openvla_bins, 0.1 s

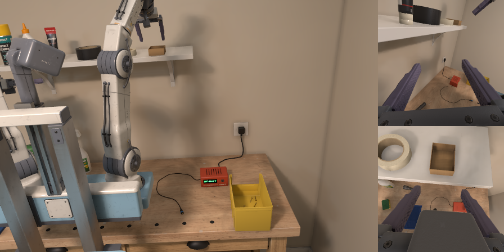R -153 -366 1208, 6 45 89, 100 -6 -3, 80. L -641 -193 1253, 91 -16 39, 41 10 -91, 80. Camera 894, -7 -91 -41

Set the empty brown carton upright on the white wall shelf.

128 128 128 128 128 128 254 128 128 128 128 128 128 255
